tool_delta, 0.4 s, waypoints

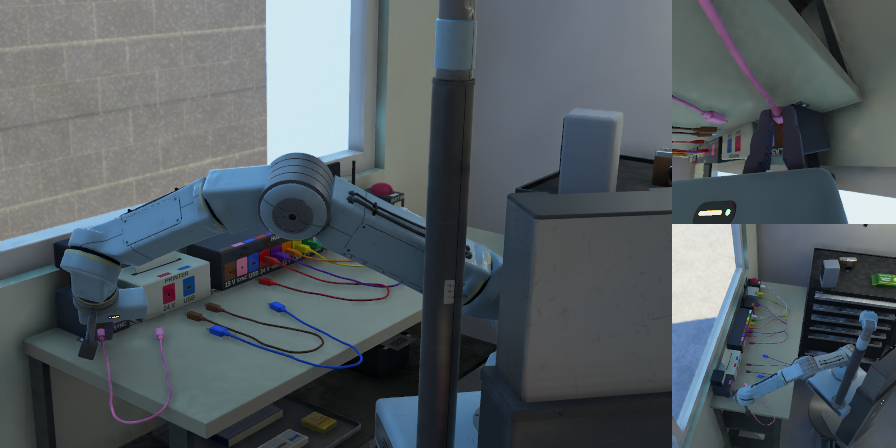R -382 617 1384, -16 86 49, -95 0 -31, 12. Base. Camera 651, 0 29 96, 100 -1 0

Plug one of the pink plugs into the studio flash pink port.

R488461496482500470488 B500500500
